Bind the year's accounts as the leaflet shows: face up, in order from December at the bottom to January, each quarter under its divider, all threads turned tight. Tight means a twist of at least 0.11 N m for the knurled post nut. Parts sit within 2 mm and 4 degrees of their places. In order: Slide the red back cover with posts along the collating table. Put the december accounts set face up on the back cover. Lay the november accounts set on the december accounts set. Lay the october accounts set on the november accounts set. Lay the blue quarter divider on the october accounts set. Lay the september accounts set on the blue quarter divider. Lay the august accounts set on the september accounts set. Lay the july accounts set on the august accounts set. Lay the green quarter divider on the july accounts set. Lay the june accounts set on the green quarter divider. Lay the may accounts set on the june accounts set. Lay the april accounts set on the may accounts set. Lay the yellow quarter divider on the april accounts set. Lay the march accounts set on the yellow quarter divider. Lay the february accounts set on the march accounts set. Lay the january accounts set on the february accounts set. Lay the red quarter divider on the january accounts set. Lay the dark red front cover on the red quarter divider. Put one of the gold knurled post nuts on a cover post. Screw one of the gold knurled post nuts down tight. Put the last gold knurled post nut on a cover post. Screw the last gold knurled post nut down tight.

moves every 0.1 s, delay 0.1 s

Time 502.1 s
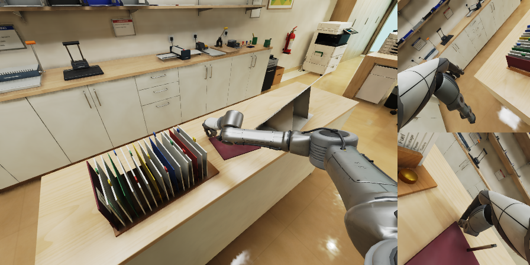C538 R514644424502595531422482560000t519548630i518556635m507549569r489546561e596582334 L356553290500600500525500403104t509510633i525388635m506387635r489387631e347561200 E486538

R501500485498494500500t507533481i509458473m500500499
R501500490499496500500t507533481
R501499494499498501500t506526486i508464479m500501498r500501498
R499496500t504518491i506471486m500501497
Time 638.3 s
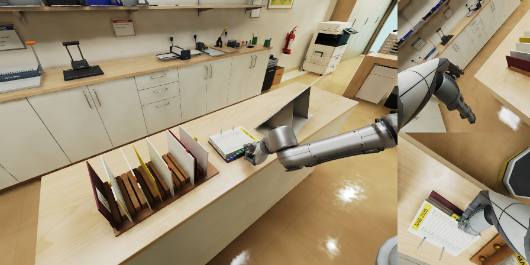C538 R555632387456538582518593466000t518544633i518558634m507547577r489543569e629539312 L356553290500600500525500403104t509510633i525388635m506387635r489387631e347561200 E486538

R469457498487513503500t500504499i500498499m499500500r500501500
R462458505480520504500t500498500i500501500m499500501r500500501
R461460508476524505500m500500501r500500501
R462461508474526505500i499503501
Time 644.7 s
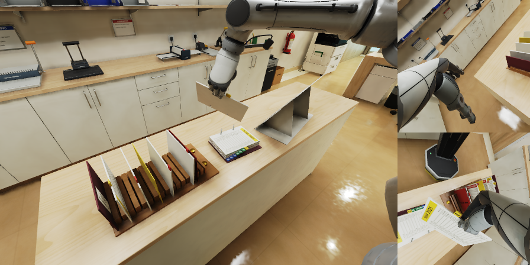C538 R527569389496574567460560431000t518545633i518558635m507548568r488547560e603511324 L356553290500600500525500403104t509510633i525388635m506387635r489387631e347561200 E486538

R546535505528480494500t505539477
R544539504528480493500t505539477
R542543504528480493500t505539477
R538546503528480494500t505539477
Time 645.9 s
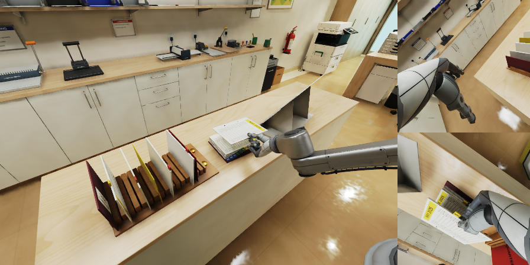C538 R557621391452507588503600494000t518545633i518558635m507548568r488547560e637549302 L356553290500600500525500403104t509510633i525388635m506387635r489387631e346561201 E486538

R502508498t505539477
R501503499t505539477
Rt505539477
Rt505539477
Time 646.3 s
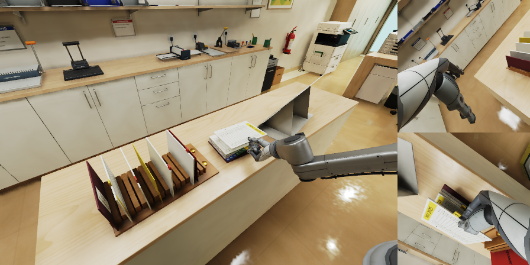C538 R557623391452507588503600494000t518545633i518558635m507548568r488547560e637551302 L356553290500600500525500403104t509510633i525388635m506387635r489387631e347561201 E486538

Rt505539477
Rt505539477
Rt505539477
Rt505539477
R499499500t505539477
Rt505539477
Rt505539478
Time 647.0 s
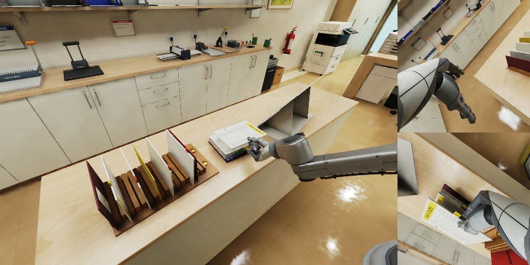C538 R557623392452507588503600494000t518545633i518558635m507548568r488547560e637551302 L356553290500600500525500403104t509510633i525388635m506387635r489387631e347561201 E486538

Rt505539478
Rt505539477
Rt505539477
R498500504t505539477
R494501510t505539478
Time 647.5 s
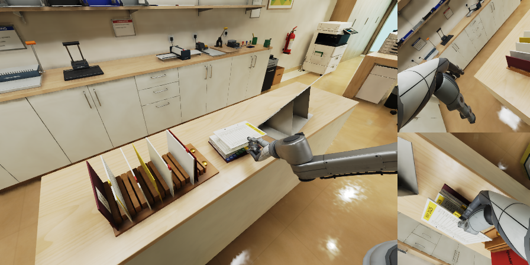C538 R556623393452507588503600494000t518545633i518558635m507548568r488547560e636551303 L356553290500600500525500403104t509510633i525388635m506387635r489387631e347561201 E486538

R492502513t505539478
R492502514t505539477
R495502509t505539477
R498503503t505539478
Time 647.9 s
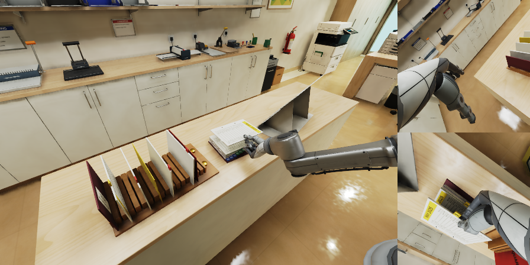C538 R554624398452507588503600494000t518545633i518558635m507548568r488547560e633554307 L356553290500600500525500403104t509510633i525388635m506387635r489387631e347561200 E486538

R501505500t505539478
R501507499t505539478
R501507499499500499500t504539478
R501505499498500499500t504539478
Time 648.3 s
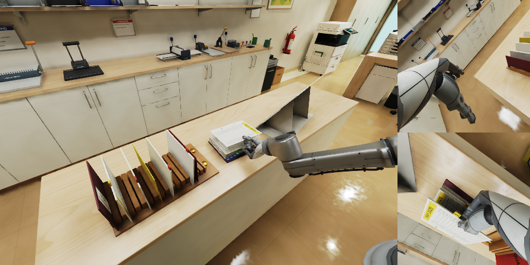C538 R554628398452508587504600493000t518545634i518558635m507548568r488547560e633556308 L356553290500600500525500403104t509510633i525388635m506387635r489387631e347561201 E486538

R500503499t504539478
R499503498t504539478
R499502499t504539478
R500501501t504539478
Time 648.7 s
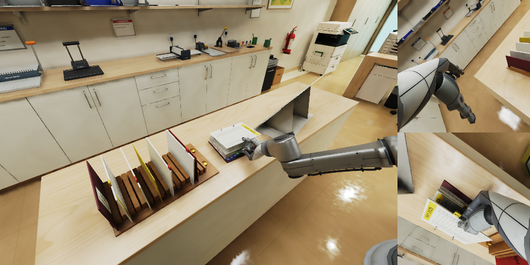C538 R553629398452509587504600492000t518545634i518558635m507548568r488547560e632556309 L356553290500600500525500403104t509510633i525388635m506387635r489387631e347561201 E486538

R501501500t504539478
R501500500499500499500t504539478
Rt504539478i509461474
Rt504539478
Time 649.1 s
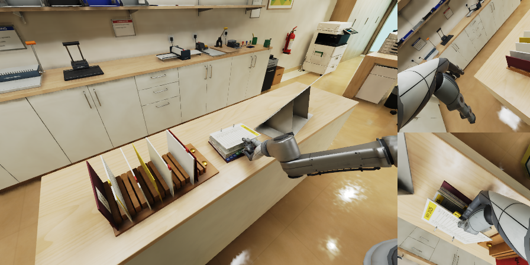C538 R553630398452511587505599491000t518545634i518558635m507548568r488547560e632555309 L356553290500600500525500403104t509510633i525388635m506387635r489387631e347561201 E486538

Rt504539478
Rt504539478
Rt503534482i507465479
R500501500494500497500t501515494i503484493
R499503500487500493500t500499500i500501500
R500503498486500492500
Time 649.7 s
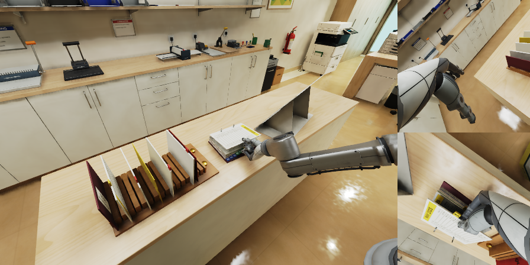C538 R553631398453520586510598483000t517543634i518559635m507548568r488547560e629550312 L356553290500600500525500403104t509510633i525388635m506387635r489387631e346561201 E486538

R502503495488500494500
R504503492491501495500t500500499i500500499
R505502490492501496500t500499499
R506501489494500497500
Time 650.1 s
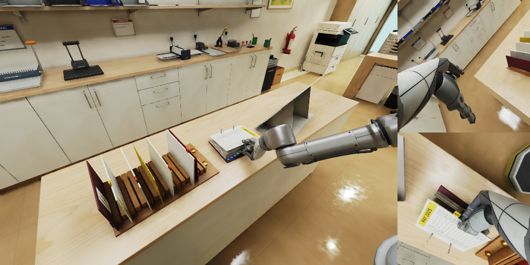C538 R555633396455533583516594471000t517541634i518559635m507548568r488547560e626542315 L356553290500600500525500403104t509510633i525388635m506387635r489387631e347561200 E486538

R507500489t500501500
R507495485m500499512r501496511
R509489479t500505499i501495499m500499510r501497509
R499475475499501500500t499498501i499503501m499500509r500498508e508483486
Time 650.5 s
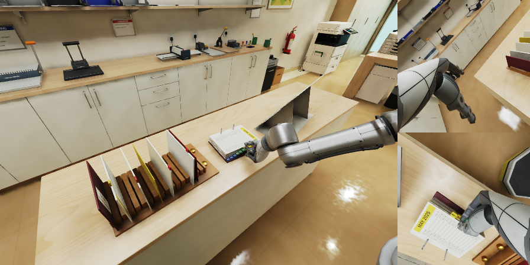C538 R558631389456538581518593467000t517543633i518559634m507547577r489544568e629539311 L356553290500600500525500403104t509510633i525388635m506387635r489387631e347561200 E486538

R485462474498503501500t499500500i500501500r500500503e503477490
R470452477495506501500t499496501i499503501m500500502e493473500
R460449481491509502500
R453448483487513503500
